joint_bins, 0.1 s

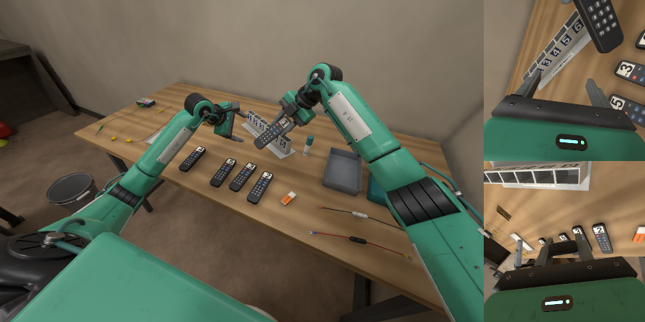R joints 76 -2 -52 60 -104 92 -101, 692 133 167, -4 48 -88, -44 -80 -42, 41. L joints 37 39 -17 107 -124 76 -60, 687 274 133, 65 -41 -64, -75 -15 -65, 87. Torso joints 544. Camera 131 35 539, 66 29 -70, 40 -92 0

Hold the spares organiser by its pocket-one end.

134 125 122 123 122 129 124 73 141 126 118 115 126 134 117 202 128
